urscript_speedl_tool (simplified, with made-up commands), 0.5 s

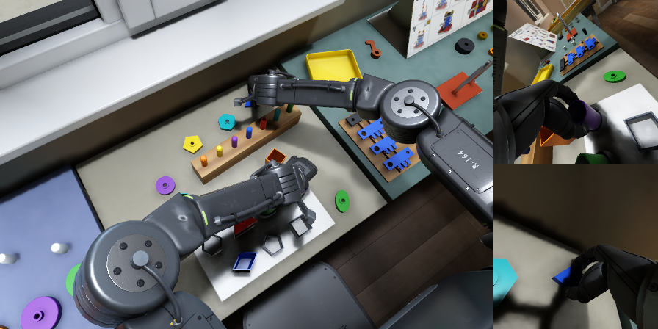R 58 763 514, 0 100 0, -14 0 99, 35, tips 13 17 104, 20 65 105, 4 64 105, -8 34 52, -18 34 47. L 158 687 227, 1 100 -2, -67 0 -74, 36, tips 12 -14 104, 20 -63 105, 6 -63 105, -8 -36 47, -18 -35 43. Base. Camera 1535, 4 93 37, 100 -5 0

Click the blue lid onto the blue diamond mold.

right: speedl(in_tool([0.000, 0.000, 0.000, 0.00, 0.00, 0.00]), a=5)
right: rq_move(190)
right: set_thumb([-0.008, -0.046, 0.028])
right: set_index([0.003, 0.024, 0.010])
right: set_middle([0.001, 0.024, 0.010])
right: set_ring([0.001, 0.002, -0.009])
right: set_little([-0.002, 0.000, -0.005])
left: speedl(in_tool([0.000, 0.000, -0.004, 0.00, 0.00, 0.00]), a=5)
left: rq_move(121)
left: set_thumb([-0.002, 0.038, 0.006])
left: set_index([0.002, -0.022, 0.002])
left: set_middle([0.001, -0.019, 0.004])
left: set_ring([0.000, 0.000, 0.000])
left: set_little([0.000, 0.000, 0.000])
set_base([0.000, 0.000, 0.000])
